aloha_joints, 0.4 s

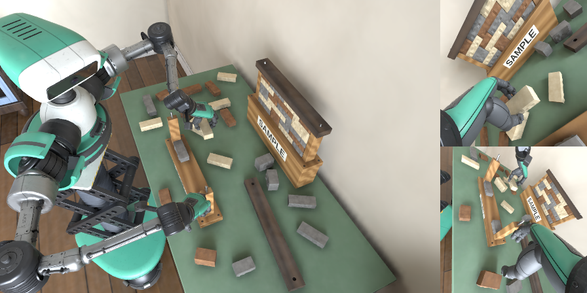R joints 125 77 -114 106 122 -63 -53, 470 -272 999, 8 -2 -100, 29 96 0, 64, tips 16 7 124, 24 87 126, 7 87 126, -10 40 66, -21 39 60. L joints 109 43 -102 122 59 -98 96, 465 149 956, -6 18 -98, -93 -37 -1, 38, tips 16 -19 124, 24 -72 125, 6 -72 125, -10 -42 56, -22 -42 51. Torso joints 236. Base. Camera 572 -669 1837, -3 63 -78, 100 5 0
[1.894, 0.758, -1.778, 2.136, 1.027, -1.713, 1.667, 0.39, 0.016, -0.019, 0.124, 0.024, -0.072, 0.125, 0.006, -0.072, 0.125, -0.010, -0.042, 0.056, -0.022, -0.042, 0.051, 2.180, 1.346, -1.988, 1.854, 2.130, -1.097, -0.928, 0.67, 0.016, 0.007, 0.124, 0.024, 0.087, 0.126, 0.007, 0.087, 0.126, -0.010, 0.040, 0.066, -0.021, 0.039, 0.060, 0.236, 0.000, 0.000, 0.000]

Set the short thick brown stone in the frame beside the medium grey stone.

[1.909, 0.585, -1.884, 2.295, 1.110, -1.805, 2.076, 0.24, 0.019, -0.057, 0.111, 0.022, -0.053, 0.120, 0.005, -0.052, 0.118, -0.010, -0.041, 0.057, -0.022, -0.042, 0.051, 2.001, 1.194, -2.038, 1.469, 2.336, -1.208, -1.389, 0.67, 0.016, 0.007, 0.124, 0.024, 0.087, 0.126, 0.007, 0.087, 0.126, -0.010, 0.040, 0.066, -0.021, 0.039, 0.060, 0.236, 0.000, 0.000, 0.000]
